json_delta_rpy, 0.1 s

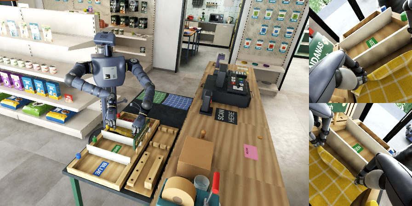R 647 -52 74, 15 9 -99, 92 -37 10, 0, tips 15 42 126, 16 54 126, 6 45 63, -10 43 56, -22 42 50. L 746 68 68, 3 -16 -99, -77 62 -13, 0, tips 16 -39 125, 22 -50 126, 7 -48 126, -10 -43 56, -22 -42 51. Base. Camera 1810 -199 929, -82 31 -49, 33 94 5

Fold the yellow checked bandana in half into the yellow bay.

{"right": {"position": {"x": -3.0, "y": 2.0, "z": 3.5}, "rotation": {"roll": 0.8, "pitch": 0.4, "yaw": -0.8}}, "left": {"position": {"x": -1.9, "y": 2.0, "z": 3.3}, "rotation": {"roll": 0.7, "pitch": 0.6, "yaw": 0.0}}}
